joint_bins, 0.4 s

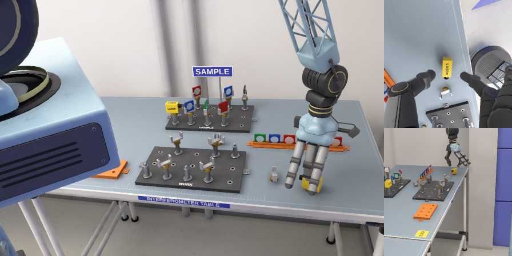R joints -17 74 -8 84 16 26 148, 738 132 91, -5 -2 -100, -85 -53 5, 58, tips 0 -42 176, 30 124 157, 0 39 178, -30 125 157. Torso joints 922. Base. Camera 131 -454 737, 33 79 -52, 90 -43 -10

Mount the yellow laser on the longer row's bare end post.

128 129 128 126 128 129 129 98 128 128 128 128 128 128 128 128 128 128 128 128 128 128 128 128
